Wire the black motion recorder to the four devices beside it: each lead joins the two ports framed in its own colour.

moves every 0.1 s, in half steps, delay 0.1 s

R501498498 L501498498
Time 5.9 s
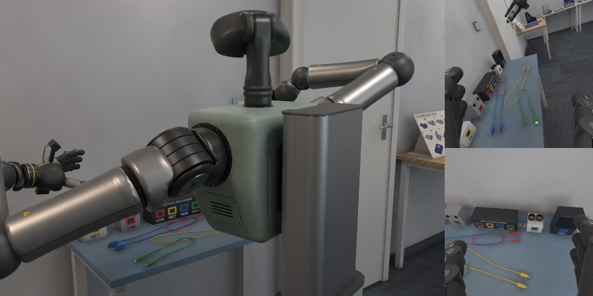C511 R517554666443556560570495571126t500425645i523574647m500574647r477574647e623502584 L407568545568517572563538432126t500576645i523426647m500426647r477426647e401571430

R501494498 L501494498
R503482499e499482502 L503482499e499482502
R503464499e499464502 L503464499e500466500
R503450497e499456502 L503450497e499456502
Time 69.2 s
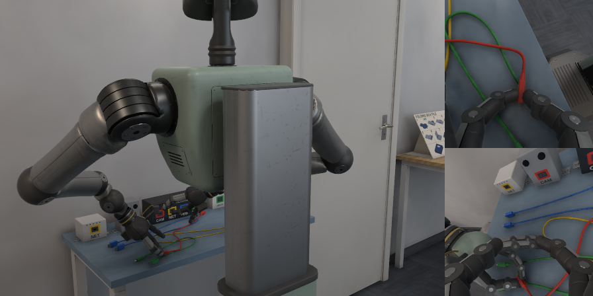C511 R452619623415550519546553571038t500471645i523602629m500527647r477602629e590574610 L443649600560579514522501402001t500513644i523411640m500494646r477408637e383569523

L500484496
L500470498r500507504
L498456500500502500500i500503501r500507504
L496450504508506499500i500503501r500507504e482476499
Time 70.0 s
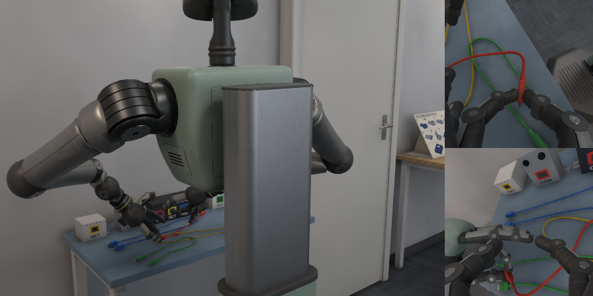C511 R452619623415550519546553571038t500471645i523602629m500527647r477602629e590574610 L441636604562575521510519402001t500513644i523420644m500494646r477423645e378563519

R494500496 L478488520538524499500
R488502493 L478490520538524499500
R481504489 L478490520540524499500
R477504486498500498500 L479490518540524497500
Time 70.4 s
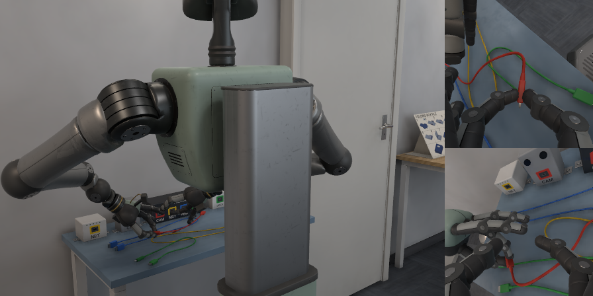C511 R449620622415550519546553571038t500471645i523602629m500527647r477602629e588576610 L436634609567567530493546412001t500513644i523421645m500494646r477423645e376563517

R477504486 L479490518538524497500
R479504486500500500500 L478490520538524499500
R479506488 L480490523538524499500
R479508490 L480488523540522499500
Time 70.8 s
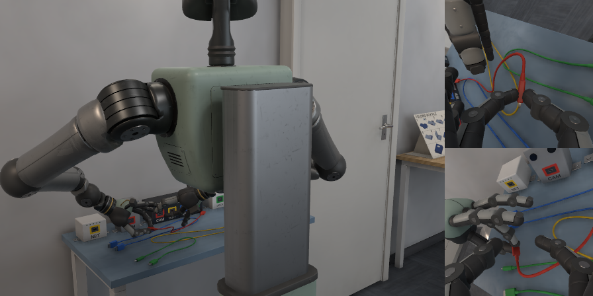C511 R444621619416550518547553571038t500471645i523602629m500527647r477602629e583581608 L431632614575557535479570431001t500513644i523421645m500494646r477423645e376562518

R479510492 L480490521538522499500
R482512495 L483492517532520500500
R488510497 L489494511524514500500
R494506498 L494494506514508501500
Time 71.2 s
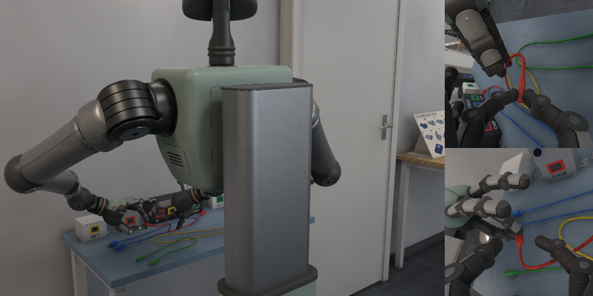C511 R440624618416550518547553571038t500471645i523602629m500527647r477602629e579584607 L428630618580548537471584453001t500513644i523421645m500494646r477423645e377560522

hold
hold
hold
hold
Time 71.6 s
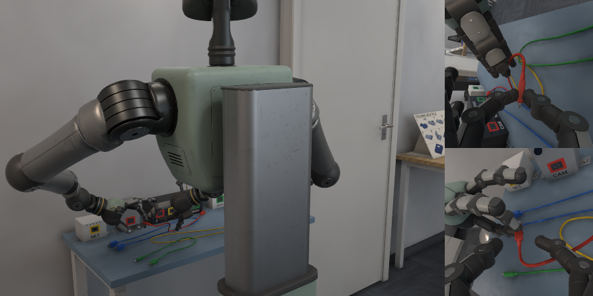C511 R440624618416550518547553571038t500471645i523602629m500527647r477602629e579584607 L427630618580547536470584455001t500513644i523421645m500494646r477423645e377560522

hold
hold
L502500498
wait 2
L502498498
hold
R498500498t500501500m500498500
R492508497500502504500t500505500m500495500
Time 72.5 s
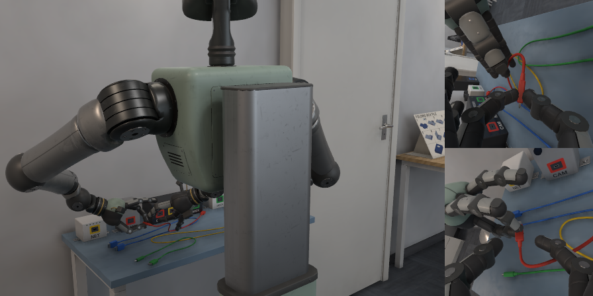C511 R440625618416550518547553571038t500471645i523602629m500527647r477602629e579585607 L428630618580547536470584455001t500513644i523421645m500494646r477423645e377560523

R486518497500504506500
R480522497500504506500t500505500m500495500
R478522496500504506500t500505500m500495500
R484516497t500504500m500495500
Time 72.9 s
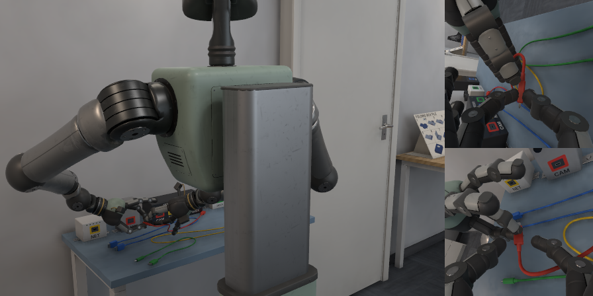C511 R436629618414547520546556569027t500477645i523602629m500521647r477602629e575589603 L428630618580547536470584455001t500513644i523421645m500494646r477423645e377560523

R490508497t500504500m500495500
Rt500504500m500495500
Rt500504500m500495500
Rt500504500m500495500
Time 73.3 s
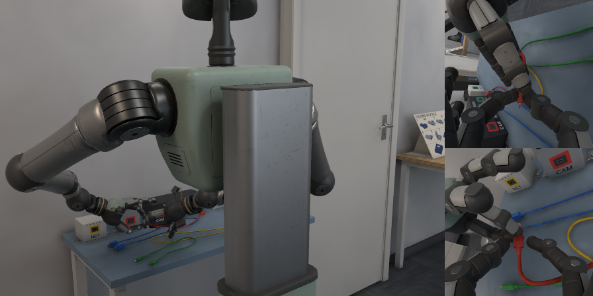C511 R434630618414546521546556569017t500481645i523602629m500516647r477602629e574590602 L427630618580547536470584455001t500513644i523421645m500494646r477423645e377560523

Rt500504500m500495500
Rt500504500m500495500
Rt500504500m500495500
Rt500506498m500489496
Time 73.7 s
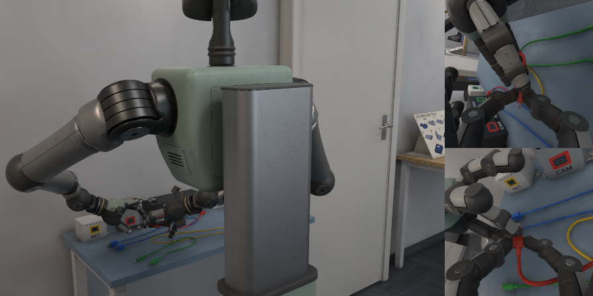C511 R434630618414546521546556569010t500484645i523602629m500512647r477602629e574590602 L427630618580547536470584455001t500513644i523421645m500494646r477423645e377560523

Rt500522489i500497503m500466480r500497503
Rt500535478i500494505m500451459r500494505
Rt500538474i500494505m500449452r500494505
Ri500494505m500449453r500494505 Lt500479489i500501500m500531480
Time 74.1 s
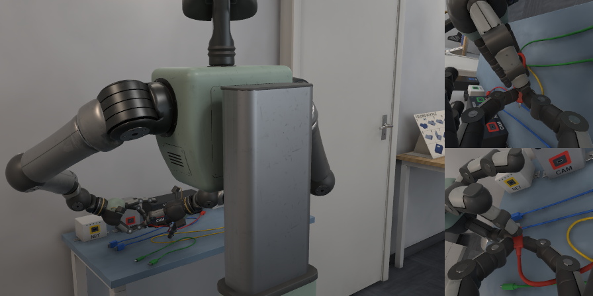C511 R434630618414546521546556569005t500487644i523598633m500510646r477598633e574590602 L428630618580547536470584455001t500512644i523421645m500494646r477423645e377560522

Rt500536475i500494505r500494505 Lt500493497m500512495
Ri500494505r500494505 Lt500501500i500499500m500501500
Ri500494504r500494504 Li500499500m500500499
Lt500501500m500500499
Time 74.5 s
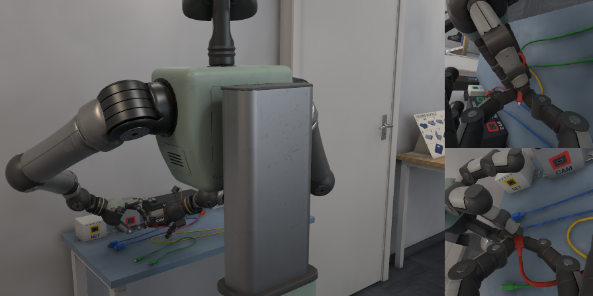C511 R434630618414546521547556569005t500488643i523590639m500511647r477590639e574590602 L427630618580547537470584455005t500514644i523421645m500491647r477423645e377560522

Lt500501500
Lt500503500i500497499m500498499r500497499
Lt500508500i500491495m500491499r500490495
Lt500512500i500484490m500485499r500486493
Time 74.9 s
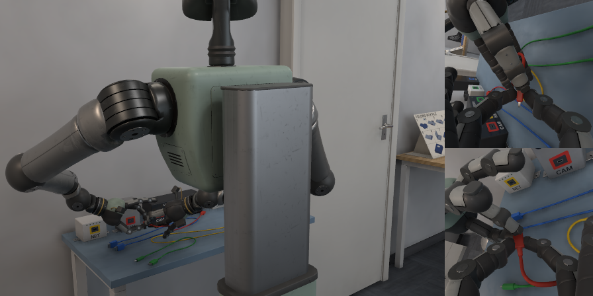C511 R434630618414546521546556569005t500488643i523585643m500511647r477585643e574590602 L427630618580547537470584455010t500517644i523418644m500489646r477420644e377560522

Lt500513500i500485490m500485500r500486492
Li500488491m500490501r500487492
Li500491493r500489491
Lt500501501i500494495r500492493
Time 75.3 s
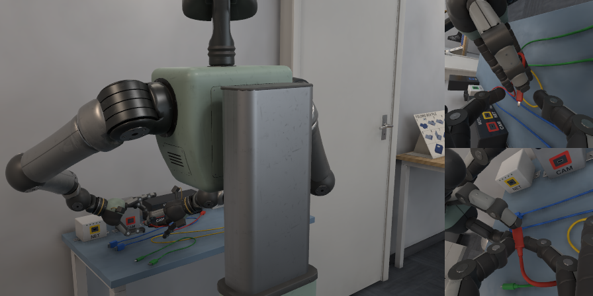C511 R434630618414546521546556569005t500488643i523585643m500511647r477585643e574590602 L427630618580547536470584455036t500528644i523402633m500475646r477402633e377560523

Lr500496496
L500498498t500499500i500498498
L492492495t500499500
L481486489
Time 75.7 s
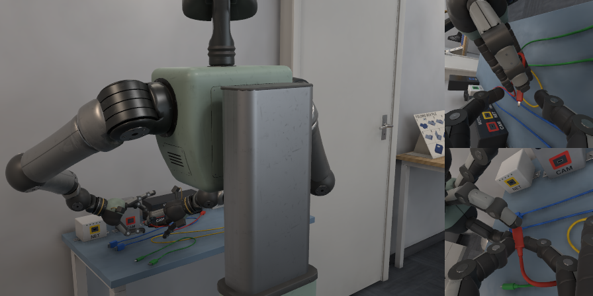C511 R434630618414546521546556569005t500488643i523585643m500511647r477585643e574590602 L427630618580547536470584455036t500528645i523398630m500474647r477402633e377560522

R500500500 L465478481
R498500504502502498500 L452472474498498500500
R489504517509506491500 L448472468490484499500
R479510533515512483500 L451476460480466498500e472492418
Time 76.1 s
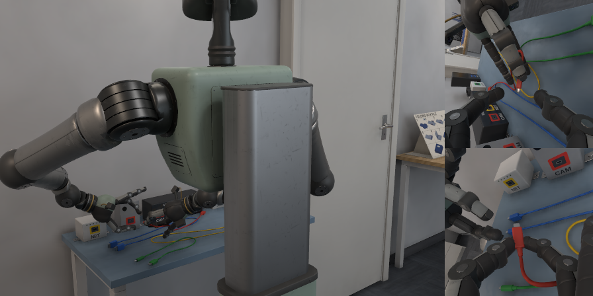C511 R433631620416548523549552569005t500488643i523585643m500511647r477585643e572591602 L418625613578548539473583451036t500528645i523398629m500474647r477402633e372557515

R468516548524518476500 L450482450470448496500
R463520559528520472500e417524504 L444482444466432493500
R461522563528522468500e403520509 L440484439467424489500
R461522565528524468500e395512512 L442482441471422486500
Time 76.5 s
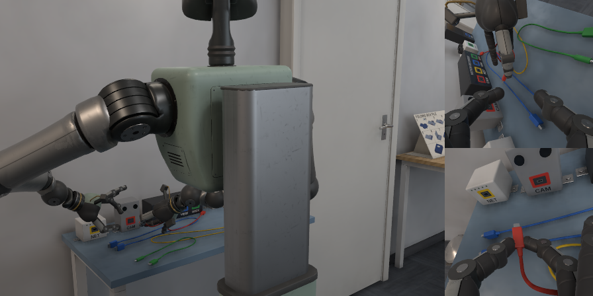C511 R426636633431557544567528569005t500488643i523585643m500511647r477585643e556595603 L405621602557557559505569428036t500528645i523398629m500474647r477402633e369556488

R461522563528522470500e389502514 L446482444475422482500
R463520561526520474500e393494514 L448484442482420479500
R468516554517514481500e413490509 L446484442488418475500
R475512540509508491500e444492504 L448486444494420473500
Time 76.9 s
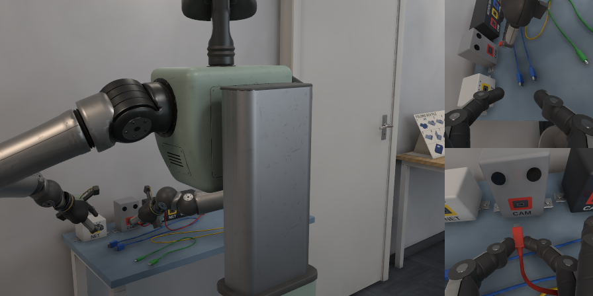C511 R418640646449559563579502561005t500488643i523585643m500511647r477585643e535595606 L392618590526561575557553437036t500528645i523398629m500474647r477402633e370549464

R484506529504504496500 L448484444498420472500
R491502515 L452486448504426474500
R497500508 L461488459506442478500
L474494472507460484500
